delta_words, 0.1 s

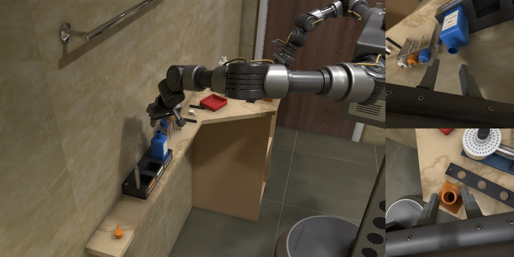R 394 800 1706, -51 85 -15, -29 0 96, 42. L -124 741 1170, -27 84 46, -86 0 -50, 38. Base. Camera 1743, 0 55 84, 100 0 0

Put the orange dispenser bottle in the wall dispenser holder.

R right 1 close 28 L right 0 tipaway 0
